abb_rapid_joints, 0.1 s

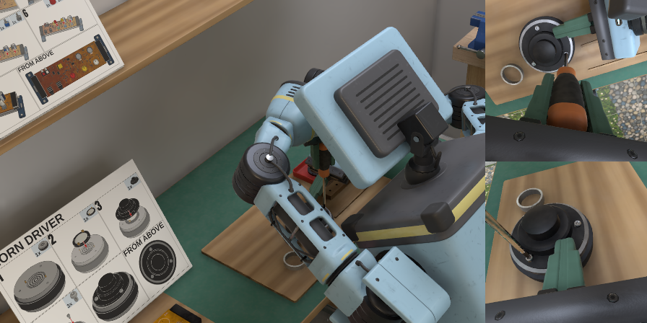R joints 106 54 -80 110 121 -46 -53, 488 -89 68, -1 84 -54, 100 1 1, 0. L joints 149 -1 -92 81 -64 92 51, 445 -85 207, 1 0 -100, -52 -85 -1, 29. Torso joints 312. Base. Camera -456 1145 1360, 55 -58 -60, -76 -64 -7
T_ROB_R: MoveAbsJ [106.4,53.6,-80.3,110.2,121.3,-45.8,-52.8], vmax, fine, tool0;
T_ROB_R: g_MoveTo 0.0;
T_ROB_L: MoveAbsJ [149.5,-1.1,-91.6,81.5,-64.3,92.0,51.3], vmax, fine, tool0;
T_ROB_L: g_MoveTo 28.8;
Set_torso [311.7];
Set_base [0.0,0.0,0.0];

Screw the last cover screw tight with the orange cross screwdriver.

T_ROB_R: MoveAbsJ [106.4,53.3,-80.9,110.0,120.6,-46.0,-52.5], vmax, fine, tool0;
T_ROB_L: MoveAbsJ [152.5,-1.5,-95.3,81.2,-60.6,89.3,80.2], vmax, fine, tool0;
T_ROB_L: g_MoveTo 0.0;
Set_base [0.0,0.1,0.0];
